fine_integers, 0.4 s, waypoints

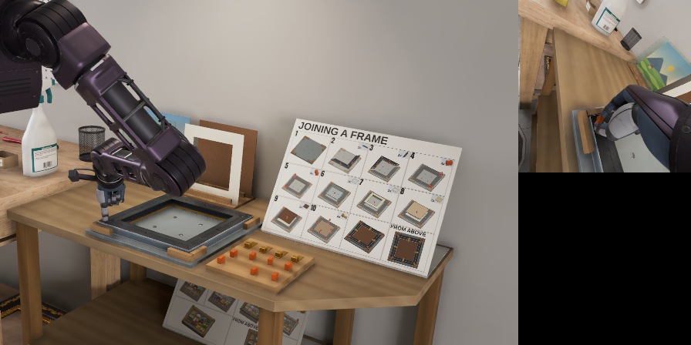R 328 -24 34, 0 0 -100, 73 69 0, 4, tips 13 28 104, 13 52 105, 6 38 53, -8 35 47, -18 35 42. Base. Camera -679 -1005 585, 83 47 -29, 51 -86 6
32817,-2353,3355,12423,28851,-56,383,1276,2848,10420,1295,5215,10501,570,3766,5284,-802,3529,4749,-1819,3500,4249,0,0,0

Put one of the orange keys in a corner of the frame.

32826,-2391,3452,12458,28847,-20,1232,1275,2094,10440,1283,5915,10522,569,3767,5380,-814,3470,4817,-1792,3504,4237,-37,-19,1
